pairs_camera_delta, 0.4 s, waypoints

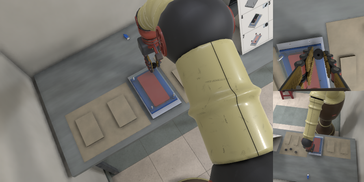R 75 -114 969, 13 44 89, 92 -39 5, 24. Base. Camera 900, -13 -42 -90

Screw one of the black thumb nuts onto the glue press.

position x=-2 y=-2 z=+3 rotation rx=+7.2 ry=+21.8 rz=+46.0 grip=-10 | base forward=+1 left=+0 turn_left=+0.0
